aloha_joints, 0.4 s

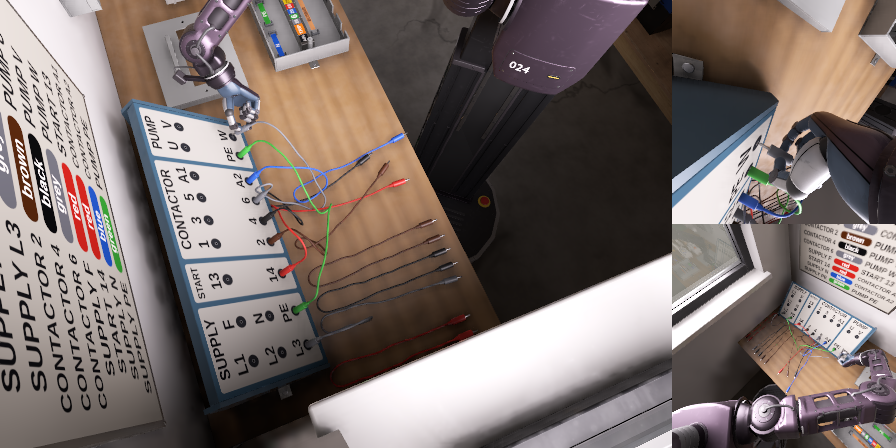R joints 65 92 -110 62 -25 70 -64, 302 -524 79, 76 46 -46, -63 35 -69, 2, tips 16 28 90, 17 47 91, 5 39 52, -8 37 46, -19 35 42. Torso joints 744. Base. Camera 750 -200 958, -33 -7 -94, -32 95 4
[1.128, 1.608, -1.919, 1.087, -0.437, 1.224, -1.124, 0.03, 0.016, 0.028, 0.090, 0.017, 0.047, 0.091, 0.005, 0.039, 0.052, -0.008, 0.037, 0.046, -0.019, 0.035, 0.042, 0.744, 0.000, 0.000, 0.000]

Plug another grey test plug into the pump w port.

[1.132, 1.622, -1.907, 1.122, -0.467, 1.198, -1.078, 0.00, 0.018, 0.038, 0.085, 0.018, 0.037, 0.085, 0.005, 0.039, 0.052, -0.008, 0.037, 0.046, -0.019, 0.036, 0.042, 0.744, 0.000, 0.000, 0.000]
